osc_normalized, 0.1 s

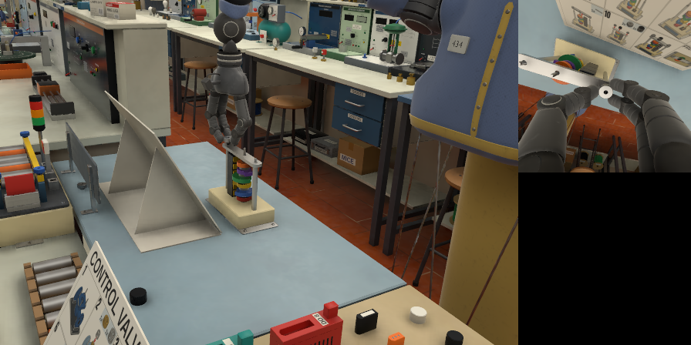R 665 -290 186, 0 0 -100, 26 -97 0, 15, tips 0 -21 176, 15 18 178, -15 17 178. Base. Camera 1208 801 567, -47 -80 -37, -87 49 3

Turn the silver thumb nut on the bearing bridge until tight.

[0.004, -0.001, 0.001, 0.001, 0.001, -0.283, 1.00, 0.000, 0.000, 0.000, 0.000, 0.000, 0.000, 0.000, -0.006, -0.001, 0.000, 0.000, 0.000]
